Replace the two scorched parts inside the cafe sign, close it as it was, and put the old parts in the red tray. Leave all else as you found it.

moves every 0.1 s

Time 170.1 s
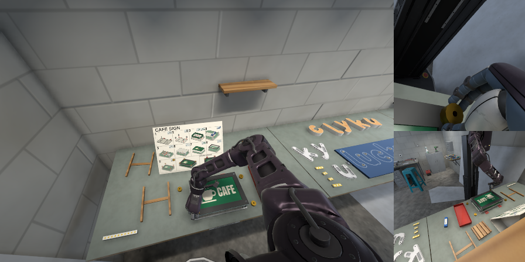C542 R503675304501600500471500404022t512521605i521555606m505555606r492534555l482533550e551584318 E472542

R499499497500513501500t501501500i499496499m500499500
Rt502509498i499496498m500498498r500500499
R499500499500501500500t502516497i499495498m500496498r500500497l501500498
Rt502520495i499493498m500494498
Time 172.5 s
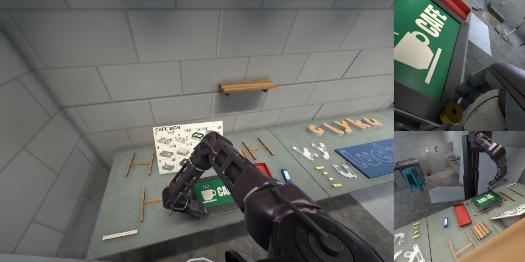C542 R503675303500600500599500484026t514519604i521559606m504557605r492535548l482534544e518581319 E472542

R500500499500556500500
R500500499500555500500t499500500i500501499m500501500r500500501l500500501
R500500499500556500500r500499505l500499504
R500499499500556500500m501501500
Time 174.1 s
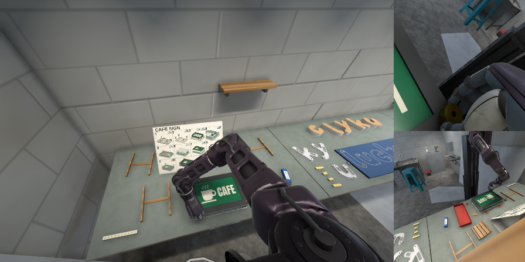C542 R503675303500600500566500425019t514521604i521553605m505551605r492534553l482533548e532584320 E472542

R499499499501443500500r500500498l501500498
R499499499500442500500t499513497i498491497r500500498l500500498
R499499499500442500500t498513497r500500498l500500498e468492497
R498499499500443500500
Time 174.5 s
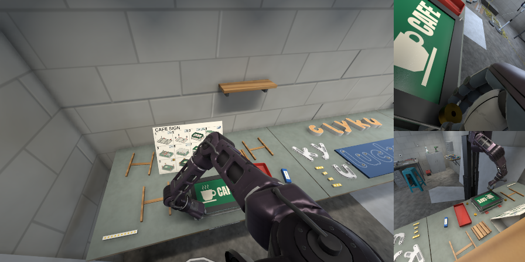C542 R504675303500600500600500497019t513521604i520553605m505552605r492534551l482533545e519582319 E472542

R498499499500443500500r500500498l500500498
R497499499500452500500t499506499i499495499m500496499r500500499l500500499
R497499498500470500500t501500500i500499500m500499500r500500501l500500501
R498500498500497500500t501497500i500502500m500501500
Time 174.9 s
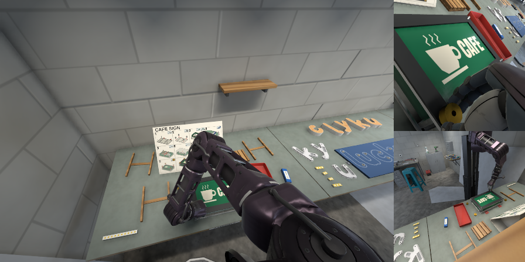C542 R503675303500600500587500549021t514521604i521555606m505553606r492534550l482533545e512579318 E472542

R498500498500527500500t501495500i500503500m500503500
R498500498500547500500t500496500m500502499
R499500499500554500500t500499500m500501499
R500500499500555500500t500501500i500500499e523505504
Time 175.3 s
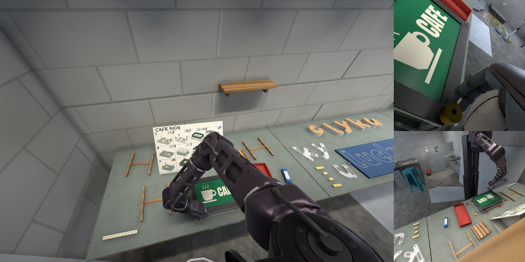C542 R503675303500600500599500485027t514518604i521558606m505556605r492534551l482533546e519582319 E472542

R500499499500555500500
R499499499500555500500i500502500m500503500r500500501
R500500499500554500500t499501500r500500502l500500501
R500500499500554500500l500500503
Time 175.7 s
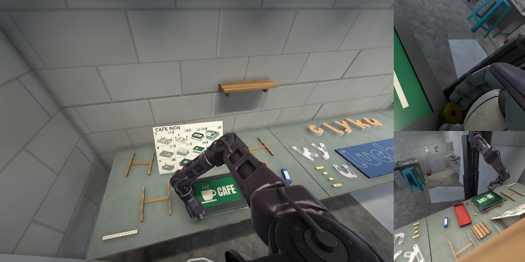C542 R503675303500600500557500418028t513519604i521559606m505559605r492534552l482533546e531583320 E472542

R500500498500555500500i499500500r500500502
R500500499500555500500t499505500i499493500m500495500r500500503l500500503
R500499499500554501500
R500499498500545501500t500499500i500493500m500495500e536497495
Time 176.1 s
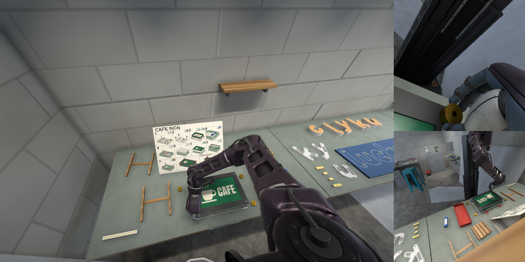C542 R503675303500600500481500402022t512521605i520555606m505555605r492534555l482533550e548584319 E472542

R499500498500528500500t501498500i500498499m500495500
R499500498500513500500t501504499i500496499m500498499
Rt501512498i499495499m500497499r500500499l500500499
R499500499500501501500t501518496i499493498m500495497r500500497l501500498
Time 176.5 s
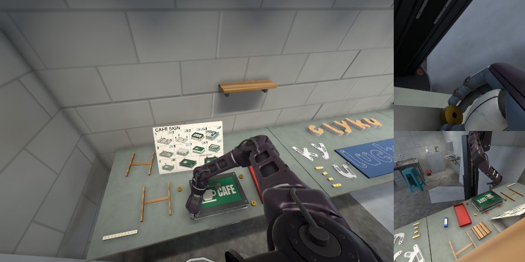C542 R503675303500600500463500407021t512520604i520553606m505554605r492534555l482533549e554584318 E472542

Rt501518495i499492497m500494497
Rt501518495i499491497m500493497l501500498
R499499498500487500500t502515496i499492498m500495498r500500498l500500498
R499499498501466500500t502512497i498494498r500500498
